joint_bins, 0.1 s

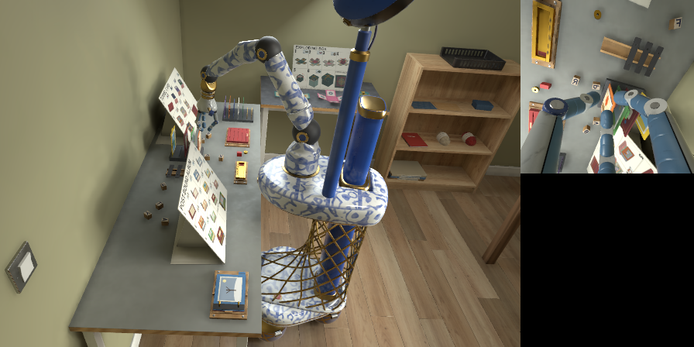R joints 12 27 -11 100 12 50 -27, 516 -149 219, 8 5 -100, 100 -3 8, 22, tips 0 -19 147, 17 9 147, -17 9 147. Torso joints 592. Base. Camera 67 1292 1060, 10 -80 -59, -98 -17 7

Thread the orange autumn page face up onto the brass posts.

136 142 130 107 128 138 117 41 128 128 128 128 128 128 128 128 128 128 128 128 128
